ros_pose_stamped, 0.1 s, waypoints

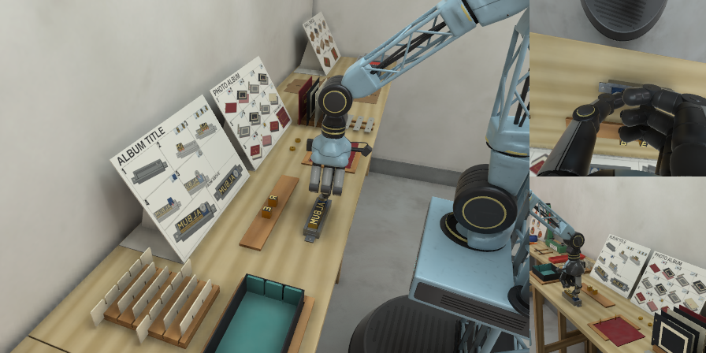R 443 71 70, 0 0 -100, -21 98 0, 0, tips 0 2 174, 30 14 133, 0 15 132, -30 14 132. Base. Camera 208 931 681, 38 -75 -54, -90 -45 0
pose: {position: {x: 0.4434, y: 0.0712, z: 0.0700}, orientation: {x: -0.105, y: 0.994, z: 0.002, w: 0.002}}
gripper: {position: 0.0000}
thumb: {thumb_x: 0.0000, thumb_y: 0.0022, thumb_z: 0.1741}
index: {index_x: 0.0303, index_y: 0.0141, index_z: 0.1325}
middle: {middle_x: 0.0000, middle_y: 0.0149, middle_z: 0.1321}
ring: {ring_x: -0.0303, ring_y: 0.0141, ring_z: 0.1322}
base: {forward: 0.0000, left: 0.0000, turn_left: 0.000}

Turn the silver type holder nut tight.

pose: {position: {x: 0.4436, y: 0.0751, z: 0.0649}, orientation: {x: 0.004, y: 1.000, z: 0.000, w: 0.000}}
thumb: {thumb_x: 0.0000, thumb_y: -0.0001, thumb_z: 0.1762}
index: {index_x: 0.0303, index_y: 0.0142, index_z: 0.1324}
middle: {middle_x: 0.0000, middle_y: 0.0155, middle_z: 0.1327}
ring: {ring_x: -0.0303, ring_y: 0.0142, ring_z: 0.1321}
base: {forward: -0.0001, left: 0.0000, turn_left: 0.000}
